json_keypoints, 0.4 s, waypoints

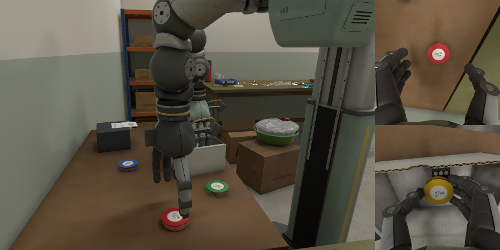R 443 -23 56, -1 -1 -100, -1 100 -1, 50, tips 0 -33 145, 23 27 146, 0 35 147, -23 29 146. L 582 228 77, 0 -1 -100, 0 100 -1, 101, tips 0 61 146, 23 -60 147, 0 -58 147, -23 -60 147. Base. Camera 693 623 340, -31 -90 -30, -95 33 1
{"right": {"points": [444.1, -21.8, 176.3, 443.6, -57.9, 56.6, 442.9, 12.4, 56.0], "thumb": [0.0, -32.7, 144.8], "index": [23.0, 26.9, 146.1], "middle": [0.0, 35.2, 147.0], "ring": [-23.0, 28.9, 146.3]}, "left": {"points": [583.0, 228.9, 197.0, 582.5, 288.6, 76.6, 582.4, 167.5, 77.5], "thumb": [0.0, 61.3, 145.6], "index": [23.0, -60.0, 146.9], "middle": [0.0, -57.5, 146.7], "ring": [-23.0, -59.7, 146.8]}, "base": [0.0, 0.0, 0.000]}

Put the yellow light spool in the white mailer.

{"right": {"points": [443.2, -21.8, 152.1, 443.1, -50.7, 32.3, 442.5, 5.4, 31.9], "thumb": [0.0, -30.7, 144.3], "index": [23.0, 26.5, 146.1], "middle": [0.0, 31.7, 146.5], "ring": [-23.0, 27.4, 145.8]}, "left": {"points": [582.9, 231.0, 174.0, 582.6, 280.1, 53.6, 582.5, 180.1, 54.4], "thumb": [0.0, 50.9, 144.7], "index": [23.0, -43.7, 147.0], "middle": [0.0, -46.4, 146.7], "ring": [-23.0, -46.0, 146.9]}}
